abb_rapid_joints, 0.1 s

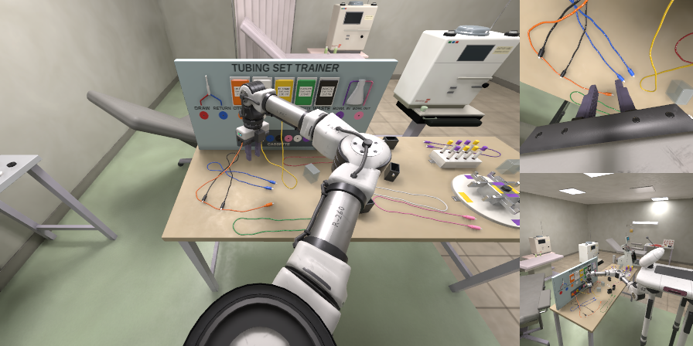R joints 39 100 -90 82 -76 95 1, 804 26 166, -9 2 -100, 67 -74 -7, 32. Torso joints 680. Base. Head 0 45. Camera 251 0 624, 71 0 -71, 0 -100 0
MoveAbsJ [39.4,99.8,-89.5,82.2,-76.3,94.7,1.1], vmax, fine, tool0;
g_MoveTo 32.0;
Set_torso [679.8];
Set_base [0.0,0.0,0.0];
Set_head [0.0,45.0];

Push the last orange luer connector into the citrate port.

MoveAbsJ [41.3,101.9,-90.0,86.9,-78.1,95.1,15.3], vmax, fine, tool0;
Set_torso [680.8];
Set_head [0.2,45.0];
